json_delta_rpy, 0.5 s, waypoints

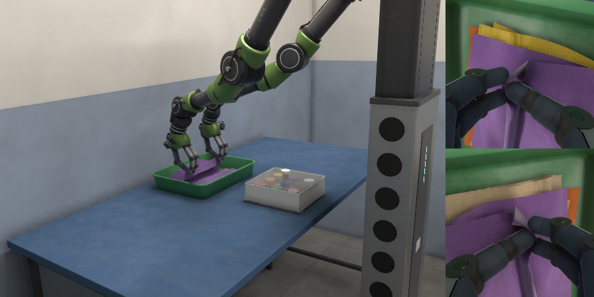R 611 -102 73, -29 -1 -96, -96 2 29, 0, tips 0 4 141, 12 16 145, -12 16 145. L 604 92 74, -29 -2 -96, 95 9 -29, 0, tips 0 -4 141, 12 -18 145, -12 -18 146. Base. Camera -417 1225 555, 58 -77 -26, -80 -59 -3

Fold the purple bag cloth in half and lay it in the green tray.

{"right": {"position": {"x": -16.4, "y": -0.9, "z": -13.5}, "rotation": {"roll": 0.1, "pitch": 5.0, "yaw": 0.5}, "thumb": {"thumb_x": 0.0, "thumb_y": 14.6, "thumb_z": -9.1}, "index": {"index_x": 0.0, "index_y": -13.1, "index_z": -5.5}, "middle": {"middle_x": 0.0, "middle_y": -14.1, "middle_z": -5.3}}, "left": {"position": {"x": -16.6, "y": 0.3, "z": -13.6}, "rotation": {"roll": 0.0, "pitch": 5.0, "yaw": 0.0}, "thumb": {"thumb_x": 0.0, "thumb_y": -15.0, "thumb_z": -9.6}, "index": {"index_x": 0.0, "index_y": 14.9, "index_z": -5.7}, "middle": {"middle_x": 0.0, "middle_y": 15.6, "middle_z": -5.6}}, "base": {"forward": -0.1, "left": -0.1, "turn_left": 0.0}}
